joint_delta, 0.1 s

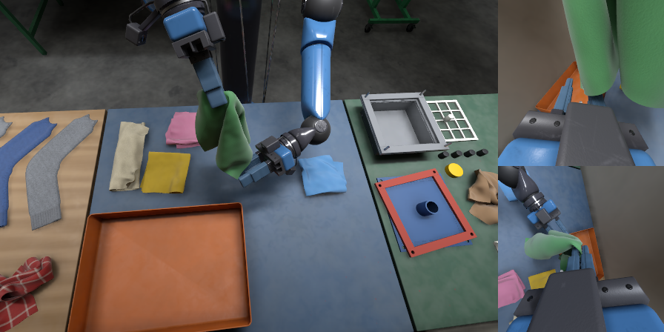R joints -22 1 136 6 -91 -74, 484 -27 394, 62 37 -69, 74 0 67, 6. L joints -2 3 71 93 -55 -139, 552 20 198, 54 -83 -11, -73 -40 -56, 32. Torso joints 841. Base. Camera 738 10 704, -39 5 -92, 0 100 6

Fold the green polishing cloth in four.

L490506493504510497500
